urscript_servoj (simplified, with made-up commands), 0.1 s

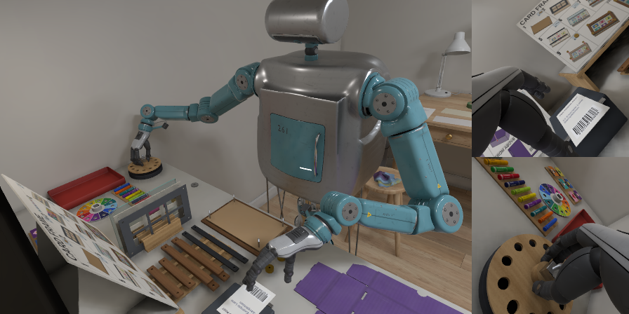R joints 2 54 42 54 74 -77 -68, 318 -693 873, 0 -1 -100, 98 21 0, 27, tips 16 26 124, 25 68 125, 7 68 125. L joints 7 32 -17 125 11 -51 23, 496 198 948, 46 -12 -88, -85 23 -48, 96, tips 15 12 123, 21 -106 124, 4 -106 125. Torso joints 344. Base. Camera 849 511 1496, -60 -66 -46, -71 70 -8
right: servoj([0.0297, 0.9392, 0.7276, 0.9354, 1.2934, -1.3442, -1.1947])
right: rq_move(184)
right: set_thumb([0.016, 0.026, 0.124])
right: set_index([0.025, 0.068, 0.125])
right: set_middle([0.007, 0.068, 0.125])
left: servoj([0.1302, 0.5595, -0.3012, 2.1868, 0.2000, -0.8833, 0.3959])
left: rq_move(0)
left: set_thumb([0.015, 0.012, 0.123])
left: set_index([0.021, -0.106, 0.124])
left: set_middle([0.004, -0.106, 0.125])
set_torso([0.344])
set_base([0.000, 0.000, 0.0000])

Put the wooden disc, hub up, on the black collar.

right: servoj([0.0344, 0.9381, 0.7234, 0.9261, 1.2931, -1.3403, -1.2018])
right: rq_move(187)
right: set_thumb([0.016, 0.025, 0.124])
